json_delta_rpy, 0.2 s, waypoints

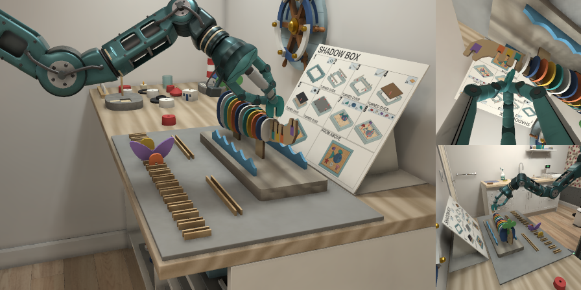R 621 419 194, 48 52 -71, -73 68 0, 1, tips 0 -13 151, 5 3 150, -6 3 150. Base. Camera 970 -478 406, -44 84 -32, 89 47 0

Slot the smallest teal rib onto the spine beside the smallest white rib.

{"arm": {"position": {"x": -1.2, "y": 0.4, "z": -4.7}, "rotation": {"roll": -0.6, "pitch": -0.3, "yaw": -0.7}, "grip": 0.13, "thumb": {"thumb_x": -1.0, "thumb_y": 25.0, "thumb_z": -15.9}, "index": {"index_x": -21.5, "index_y": -17.0, "index_z": -19.0}, "middle": {"middle_x": 24.9, "middle_y": -13.9, "middle_z": -20.9}}}
